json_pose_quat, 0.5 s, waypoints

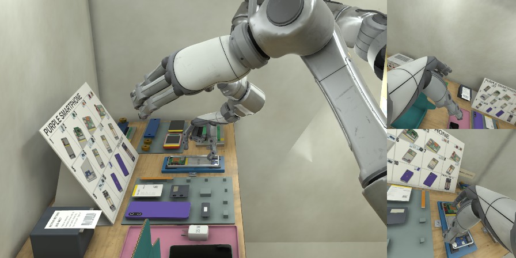R 579 -315 74, 27 7 -96, 80 -57 18, 45, tips 12 8 132, 16 93 133, 7 47 80, -11 44 71. L 612 264 441, 33 -71 -62, -89 -45 5, 104, tips 9 10 133, 25 -112 135, 7 -113 135, -11 -113 131. Base. Camera 580 985 653, 1 -93 -36, -100 1 -4
{"right": {"position": [0.579, -0.315, 0.074], "rotation": [0.032, 0.874, 0.464, 0.138], "gripper": 0.045, "thumb": [0.012, 0.008, 0.132], "index": [0.016, 0.093, 0.133], "middle": [0.007, 0.047, 0.080], "ring": [-0.011, 0.044, 0.071]}, "left": {"position": [0.612, 0.264, 0.441], "rotation": [0.246, 0.773, -0.462, 0.358], "gripper": 0.104, "thumb": [0.009, 0.010, 0.133], "index": [0.025, -0.112, 0.135], "middle": [0.007, -0.113, 0.135], "ring": [-0.011, -0.113, 0.131]}, "base": [0.000, 0.000, 0.000]}

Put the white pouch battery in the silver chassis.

{"right": {"position": [0.723, -0.188, 0.054], "rotation": [0.016, 0.732, 0.681, 0.020], "gripper": 0.061, "thumb": [0.010, -0.002, 0.134], "index": [0.016, 0.104, 0.135]}, "left": {"position": [0.612, 0.265, 0.441], "rotation": [0.246, 0.774, -0.462, 0.357]}}
